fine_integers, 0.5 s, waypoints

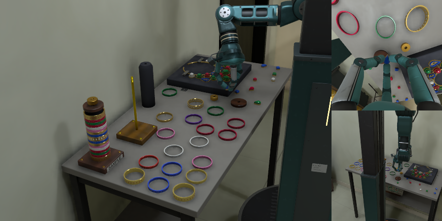R -4 320 79, 0 0 -100, 91 41 0, 13, tips 0 -14 152, 13 7 152, -14 8 152. Base. Camera -1338 158 739, 83 25 -49, 26 -96 -5
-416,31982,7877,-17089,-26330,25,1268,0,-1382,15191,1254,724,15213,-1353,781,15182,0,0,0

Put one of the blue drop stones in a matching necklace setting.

7861,39256,7827,-25821,-17894,8,0,0,-815,14916,455,283,14818,-652,381,14808,-3,0,3
